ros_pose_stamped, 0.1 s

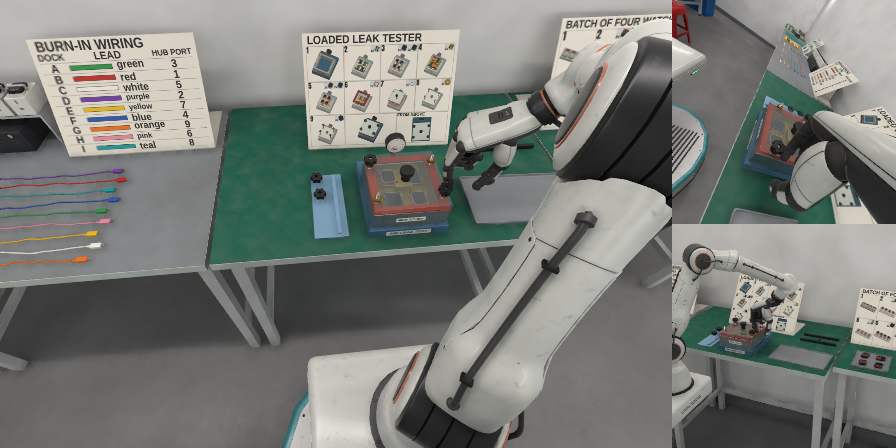R 500 -197 123, 0 1 -100, 28 96 1, 20, tips 21 38 176, 21 96 178, 9 62 105, -14 57 93, -31 56 84. Base. Head -6 54. Camera 15 147 673, 58 -6 -81, -10 -99 0
pose: {position: {x: 0.4999, y: -0.1973, z: 0.1229}, orientation: {x: -0.139, y: -0.990, z: -0.005, w: 0.000}}
gripper: {position: 0.0202}
thumb: {thumb_x: 0.0209, thumb_y: 0.0376, thumb_z: 0.1763}
index: {index_x: 0.0207, index_y: 0.0965, index_z: 0.1780}
middle: {middle_x: 0.0090, middle_y: 0.0617, middle_z: 0.1053}
ring: {ring_x: -0.0139, ring_y: 0.0573, ring_z: 0.0934}
little: {little_x: -0.0306, little_y: 0.0560, little_z: 0.0842}
base: {forward: 0.0000, left: 0.0000, turn_left: 0.000}
head: {pan: -0.104, tilt: 0.941}

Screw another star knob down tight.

pose: {position: {x: 0.4784, y: -0.1997, z: 0.1220}, orientation: {x: -0.138, y: -0.990, z: -0.004, w: 0.003}}
gripper: {position: 0.0187}
thumb: {thumb_x: 0.0211, thumb_y: 0.0380, thumb_z: 0.1763}
index: {index_x: 0.0219, index_y: 0.0939, index_z: 0.1778}
middle: {middle_x: 0.0089, middle_y: 0.0617, middle_z: 0.1054}
ring: {ring_x: -0.0140, ring_y: 0.0572, ring_z: 0.0929}
little: {little_x: -0.0301, little_y: 0.0561, little_z: 0.0839}
base: {forward: -0.0001, left: 0.0000, turn_left: 0.000}
head: {pan: -0.106, tilt: 0.941}
